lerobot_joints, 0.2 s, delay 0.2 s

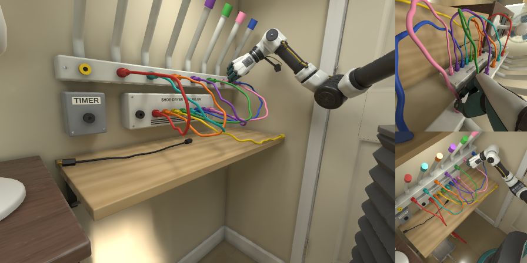R joints 48 48 95 58 -86 -97, 608 -489 1033, 74 -44 -52, 24 88 -40, 0, tips 16 36 125, 16 54 126, 6 44 68, -10 42 58, -22 41 54. Torso joints 255. Base. Camera 334 400 979, 43 -88 -20, -89 -45 3
{"j1.pos": 47.7, "j2.pos": 48.0, "j3.pos": 95.0, "j4.pos": 58.2, "j5.pos": -85.6, "j6.pos": -97.0, "grip.pos": 0, "thumb_x.pos": 16.1, "thumb_y.pos": 35.7, "thumb_z.pos": 124.8, "index_x.pos": 16.4, "index_y.pos": 53.9, "index_z.pos": 125.8, "middle_x.pos": 6.5, "middle_y.pos": 43.8, "middle_z.pos": 67.6, "ring_x.pos": -9.9, "ring_y.pos": 42.3, "ring_z.pos": 58.4, "little_x.pos": -21.7, "little_y.pos": 41.0, "little_z.pos": 53.9, "t1.pos": 255.3, "forward.pos": 0.0, "left.pos": 0.0, "turn_left.pos": 0.0}

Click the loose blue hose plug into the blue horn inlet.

{"j1.pos": 47.5, "j2.pos": 48.2, "j3.pos": 95.2, "j4.pos": 58.3, "j5.pos": -85.1, "j6.pos": -97.1, "grip.pos": 13, "thumb_x.pos": 14.9, "thumb_y.pos": 27.7, "thumb_z.pos": 124.1, "index_x.pos": 15.5, "index_y.pos": 64.5, "index_z.pos": 124.9, "middle_x.pos": 6.5, "middle_y.pos": 43.8, "middle_z.pos": 73.6, "ring_x.pos": -9.8, "ring_y.pos": 41.1, "ring_z.pos": 63.5, "little_x.pos": -21.6, "little_y.pos": 39.9, "little_z.pos": 58.1, "t1.pos": 255.3, "forward.pos": 0.3, "left.pos": -0.1, "turn_left.pos": 0.0}
